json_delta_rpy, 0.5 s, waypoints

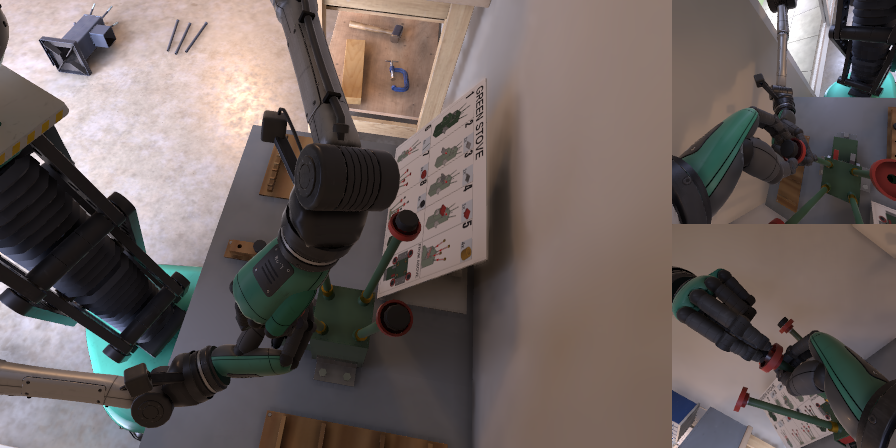R 494 113 347, -8 98 18, 99 6 8, 0, tips 16 47 121, 23 52 125, 6 44 122, -10 43 56, -22 42 51. L 497 88 403, 8 18 -98, 41 89 20, 29, tips 16 -24 124, 24 -69 125, 7 -69 125, -10 -43 56, -22 -42 51. Base. Camera 633 -29 883, -26 42 -87, 84 55 2

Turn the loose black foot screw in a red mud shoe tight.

{"right": {"position": {"x": 2.7, "y": -9.3, "z": -2.0}, "rotation": {"roll": 0.0, "pitch": 0.3, "yaw": -1.1}, "thumb": {"thumb_x": 4.7, "thumb_y": 32.8, "thumb_z": -21.1}, "index": {"index_x": -5.2, "index_y": -24.8, "index_z": -13.9}, "middle": {"middle_x": -1.1, "middle_y": -9.5, "middle_z": -6.2}, "ring": {"ring_x": -0.1, "ring_y": 0.3, "ring_z": -0.2}, "little": {"little_x": 0.7, "little_y": -0.8, "little_z": 0.8}}, "left": {"position": {"x": 1.0, "y": -0.4, "z": 1.0}, "rotation": {"roll": -4.4, "pitch": -5.6, "yaw": 35.3}, "grip": 0.32, "thumb": {"thumb_x": 0.1, "thumb_y": 1.0, "thumb_z": 0.0}, "index": {"index_x": -0.1, "index_y": 0.6, "index_z": -0.1}, "ring": {"ring_x": 0.0, "ring_y": 1.6, "ring_z": 3.1}, "little": {"little_x": 0.0, "little_y": 1.1, "little_z": 2.6}}, "base": {"forward": 0.0, "left": 0.1, "turn_left": 0.0}}
